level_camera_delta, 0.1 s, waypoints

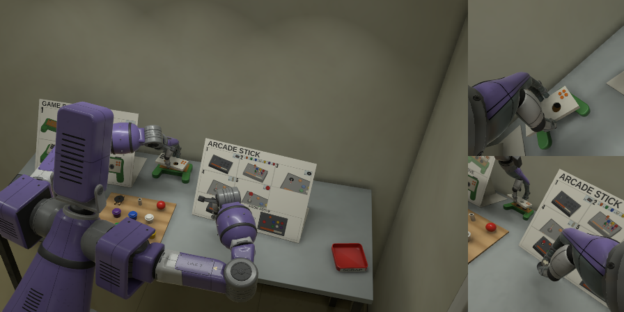R -18 1287 1228, -21 98 3, 14 0 99, 1, tips 15 34 124, 16 55 125, 7 45 63, -10 43 56. L -202 1315 1548, 1 100 2, -37 2 -93, 49, tips 15 -14 125, 24 -78 125, 6 -79 125, -10 -44 55. Base. Camera 1400, 2 64 77, 100 -4 0

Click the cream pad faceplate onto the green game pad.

R500500499500498500499t501512496i502488495m500500500r500499500 L505505540501483500485t504456486i498524495m499522493r500500500 B500500500
